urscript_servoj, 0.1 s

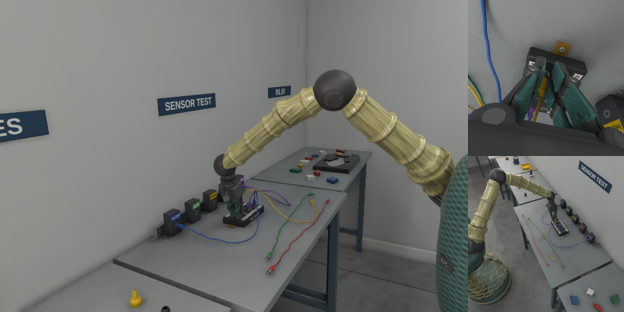R joints 133 -9 -26 90 6 -52 99, 782 -426 65, -13 -32 -94, 90 -44 2, 13. Torso joints 532. Base. Camera 666 799 590, 9 -97 -23, -100 -9 -4
servoj([2.3276, -0.1658, -0.4513, 1.5764, 0.1091, -0.9034, 1.7285])
rq_move(226)
set_torso([0.532])
set_base([0.000, 0.000, 0.0000])

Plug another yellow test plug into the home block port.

servoj([2.3124, -0.1591, -0.4480, 1.5730, 0.1132, -0.8957, 1.7277])
rq_move(255)
set_base([0.000, 0.000, 0.0001])
